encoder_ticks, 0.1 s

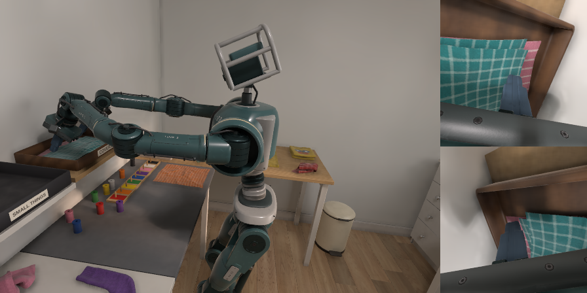R joints 94 -7 -79 24 62 -65 -56, 749 -34 363, 62 1 -79, -79 0 -62, 0. L joints 91 13 -72 46 62 -78 -59, 720 148 364, 50 0 -87, 87 -1 50, 0. Torso joints 450. Base. Camera 19 927 732, 10 -93 -35, -99 -13 6
3115,1967,1149,2319,2754,1313,1410,0,3085,2201,1227,2572,2758,1162,1375,0,450,0,0,2048

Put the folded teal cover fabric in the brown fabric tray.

3110,1962,1149,2310,2752,1319,1407,0,3082,2201,1226,2572,2757,1164,1375,0,450,0,0,2048
